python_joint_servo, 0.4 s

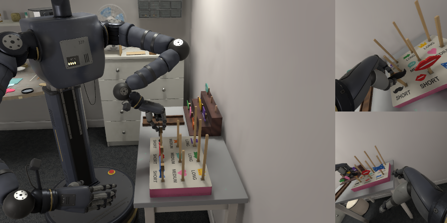R joints 41 44 -54 59 140 -65 -33, 545 -211 126, -39 80 -46, 88 47 8, 96, tips 15 -12 123, 21 106 124, 4 106 125, -13 107 122, -28 104 102. L joints 82 24 -117 119 42 -113 150, 445 158 138, 16 17 -97, -64 -73 -24, 4, tips 15 -33 124, 16 -59 126, 6 -45 63, -10 -43 55, -22 -42 51. Torso joints 676. Base. Camera 1164 -497 719, -64 62 -46, 70 71 -1
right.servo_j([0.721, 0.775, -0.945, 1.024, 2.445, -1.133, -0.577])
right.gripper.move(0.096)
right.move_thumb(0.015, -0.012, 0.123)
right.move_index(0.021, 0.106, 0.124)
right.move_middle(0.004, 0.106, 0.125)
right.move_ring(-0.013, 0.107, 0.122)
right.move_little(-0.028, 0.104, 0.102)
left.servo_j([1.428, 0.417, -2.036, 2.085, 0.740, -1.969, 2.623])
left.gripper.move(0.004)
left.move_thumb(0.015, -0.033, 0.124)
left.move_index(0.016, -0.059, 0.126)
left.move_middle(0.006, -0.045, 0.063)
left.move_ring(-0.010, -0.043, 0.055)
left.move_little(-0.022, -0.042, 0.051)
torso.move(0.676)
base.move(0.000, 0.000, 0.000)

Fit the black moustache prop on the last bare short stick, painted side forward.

right.servo_j([0.722, 0.774, -0.945, 1.022, 2.444, -1.133, -0.577])
left.servo_j([1.406, 0.411, -2.049, 2.063, 0.717, -1.954, 2.625])
left.gripper.move(0.000)
left.move_thumb(0.017, -0.049, 0.119)
left.move_index(0.018, -0.042, 0.120)
left.move_ring(-0.010, -0.044, 0.055)
